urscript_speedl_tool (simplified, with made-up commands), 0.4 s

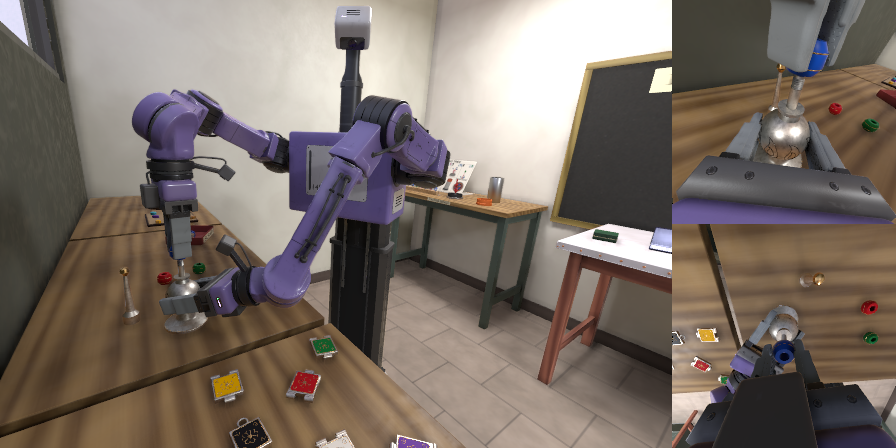R -270 193 507, 0 100 0, -64 0 77, 29. L -275 289 508, -95 26 15, 15 0 99, 59. Base. Camera 343, 1 26 96, 100 -4 0

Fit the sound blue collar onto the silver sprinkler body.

right: speedl(in_tool([0.001, -0.001, 0.050, 0.00, 0.00, 0.00]), a=5)
right: rq_move(196)
left: speedl(in_tool([0.000, 0.000, 0.000, 0.00, 0.00, 0.00]), a=5)
left: rq_move(122)
set_base([0.000, 0.000, 0.000])
